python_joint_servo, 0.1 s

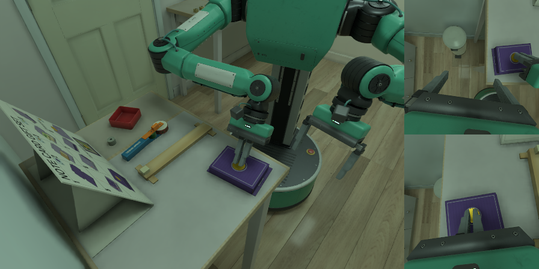R joints 81 11 -86 94 -129 91 86, 640 45 51, 50 -5 -86, -9 -100 1, 5. L joints 75 51 -64 112 -107 88 35, 607 232 123, 34 -14 -93, -36 -93 1, 109. Torso joints 519. Base. Camera 1088 213 598, -61 -39 -68, -50 86 -5
right.servo_j([1.419, 0.199, -1.508, 1.643, -2.253, 1.588, 1.505])
right.gripper.move(0.005)
left.servo_j([1.300, 0.898, -1.119, 1.961, -1.862, 1.540, 0.616])
left.gripper.move(0.109)
torso.move(0.519)
base.move(0.000, 0.000, 0.000)

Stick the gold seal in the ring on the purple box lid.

right.servo_j([1.417, 0.198, -1.510, 1.641, -2.256, 1.585, 1.506])
right.gripper.move(0.008)
